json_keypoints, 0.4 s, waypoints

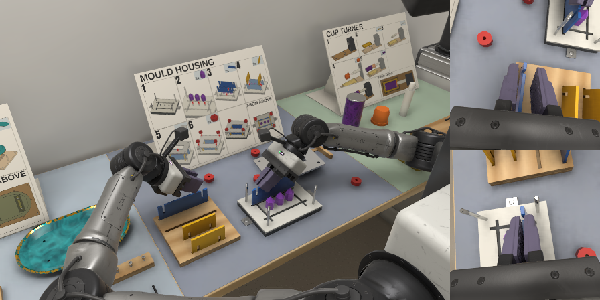R 493 19 73, 0 75 -67, 100 0 0, 4. L 573 177 91, 0 -77 -64, -100 0 0, 20. Base. Camera -74 454 693, 70 -40 -59, -50 -86 -1
{"right": {"points": [493.3, -70.5, 153.1, 480.8, 19.0, 73.3, 504.8, 19.1, 73.2]}, "left": {"points": [573.0, 269.3, 168.2, 552.8, 177.2, 91.3, 592.6, 177.2, 91.1]}, "base": [0.0, 0.0, 0.000]}

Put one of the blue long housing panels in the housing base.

{"right": {"points": [493.9, -68.4, 149.4, 483.4, 21.2, 69.6, 503.4, 21.2, 69.5]}, "left": {"points": [572.9, 269.3, 168.2, 552.7, 177.3, 91.3, 592.6, 177.3, 91.1]}}
